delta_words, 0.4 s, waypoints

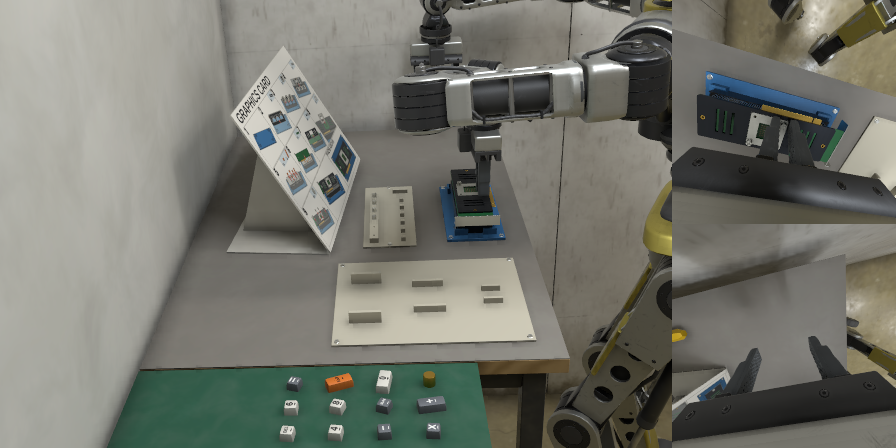R 184 601 1760, 0 100 0, 100 0 -4, 67. L 228 658 1383, 0 100 0, 0 0 -100, 13. Base. Camera 722, -3 46 89, 100 7 0

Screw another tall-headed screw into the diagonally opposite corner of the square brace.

R down 1 near 1 tipaway 0 L left 1 ccw 51 B500500500
